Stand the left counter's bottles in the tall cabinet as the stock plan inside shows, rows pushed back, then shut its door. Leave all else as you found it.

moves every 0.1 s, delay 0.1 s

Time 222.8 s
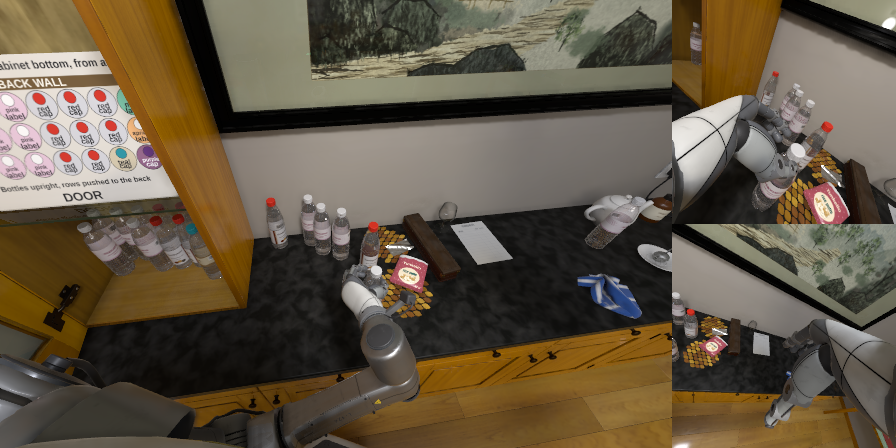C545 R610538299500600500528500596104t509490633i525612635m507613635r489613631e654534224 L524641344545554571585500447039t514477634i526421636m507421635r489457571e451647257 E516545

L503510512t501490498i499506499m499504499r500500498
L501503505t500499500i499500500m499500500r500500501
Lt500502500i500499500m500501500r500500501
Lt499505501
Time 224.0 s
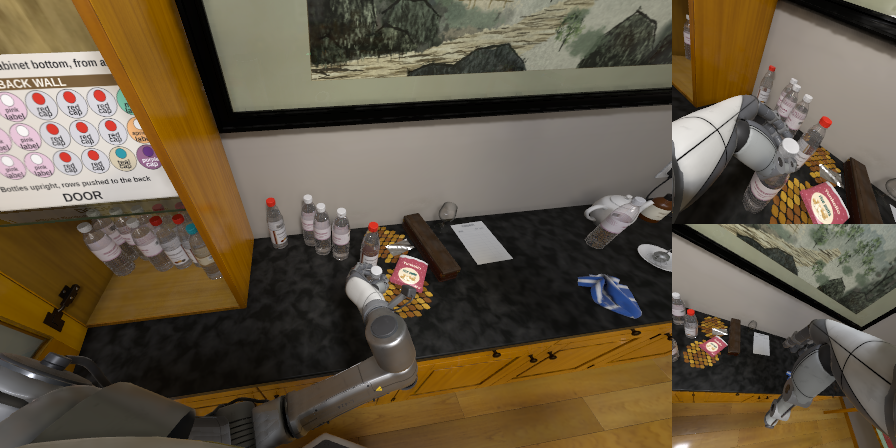C545 R610538299500600500528500596104t509490633i525612635m507613635r489613631e654534224 L526644348545554571585500447026t515473634i526429635m507432635r489457572e452647262 E516545

Lt503474493i498513497m499509496
L499497499t502476493i498513496m499509496r500500497
L499494499t502477493r500500497
L499491499500500500500t502478493r500500497
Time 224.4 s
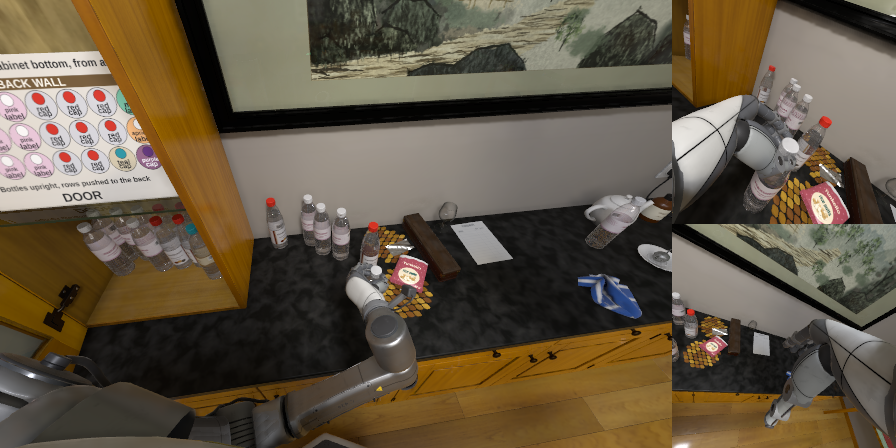C545 R610538299500600500528500596104t509490633i525612635m507613635r489613631e654534224 L526644348545554571585500447022t515469634i525430636m506432634r489457568e452647262 E516545

L498489499t502478493r500500497
L498491499t502477493r500500497
L498494498t501477493r500499497
Lt501477493r500499497
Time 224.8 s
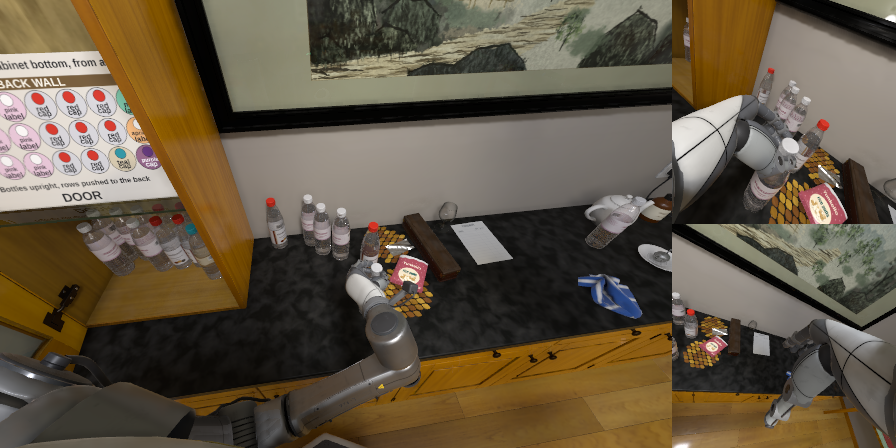C545 R610538299500600500528500596104t509490633i525612635m507613635r489613631e653534224 L526641348545555571585500447022t515470634i525430636m506432634r489456564e454647262 E516545

Lt501477493
Lt501478493r500499498
L499498499t501478493
Lt501477493r500499499
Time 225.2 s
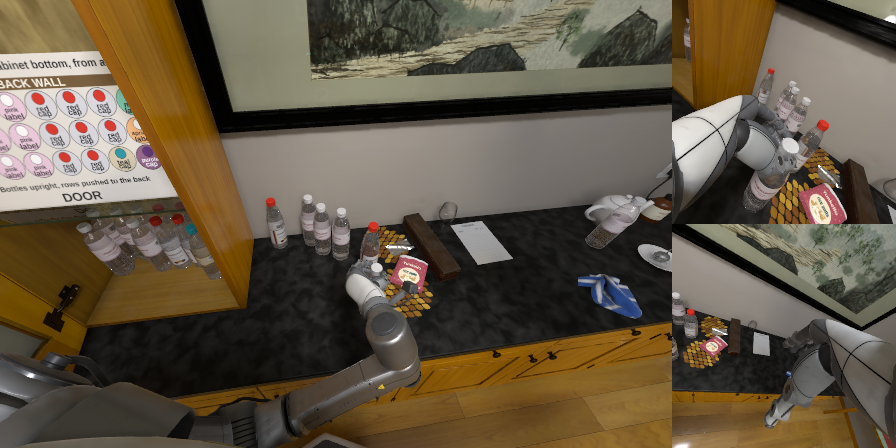C545 R610538299500600500528500596104t509490633i525612635m507613635r489613631e654534224 L526641348545555571585500447022t515470634i525430636m506433634r489455561e454647262 E516545

Lt501477493r500498499
Lt501477493
L497498499t501478493
L487498498500498500500t500478493
L474498496500497500500t500478493m500508497
